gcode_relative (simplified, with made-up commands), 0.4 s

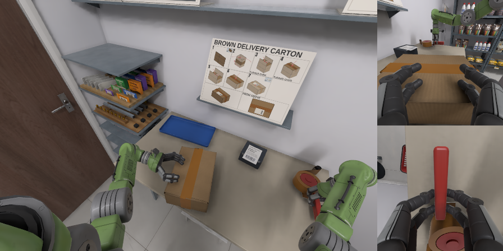R 493 -513 46, 0 0 -100, 20 98 0, 15, tips 18 -15 146, 18 17 147, -18 16 147, -18 -16 146. L 485 131 140, -6 -97 -22, -100 7 0, 75, tips 19 46 147, 18 -45 146, -18 -45 147, -18 46 146. Base. Camera 112 14 782, 72 14 -68, 19 -98 0

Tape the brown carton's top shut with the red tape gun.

T1 G91 G1 X-0.1 Y-0.1 Z-6.5 A0.0 B0.0 C0.0 S0.4
T2 G91 G1 X0.0 Y0.0 Z0.0 A0.0 B0.0 C0.0 S75.0
T2 M100 (ring) 0.0 -2.2 -0.4
